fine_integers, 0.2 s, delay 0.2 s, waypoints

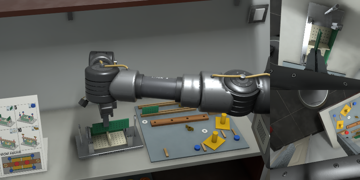R 380 -61 451, 0 0 -100, 0 100 0, 110. L 348 665 133, 1 0 -100, 97 25 1, 3. Base. Camera -712 527 1066, 81 2 -59, 1 -100 -1
38035,-6126,45083,2,-31407,-4,11000,34756,66480,13269,19231,24763,136,274,0,0,0

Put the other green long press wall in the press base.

38118,-6137,45082,3,-31404,-11,11000,31872,66753,12258,19175,24895,13,0,-1,0,-1
